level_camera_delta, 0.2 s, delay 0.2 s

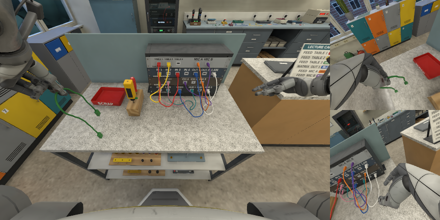R 405 302 383, -79 58 20, 45 31 84, 22, tips 14 25 134, 16 79 136, 7 47 80, -11 43 72. L -327 217 268, 16 95 27, 99 -17 0, 0, tips 18 -45 135, 20 -56 136, 7 -48 68, -11 -47 60. Base. Head 0 48. Camera 1412, 0 74 67, 100 0 0

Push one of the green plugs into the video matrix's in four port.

R500500501500500500501t500500501i500500500m500500500r500500500 L549544507504501503500t502485495i501514494m500501500r500501500 B500500500 E500499
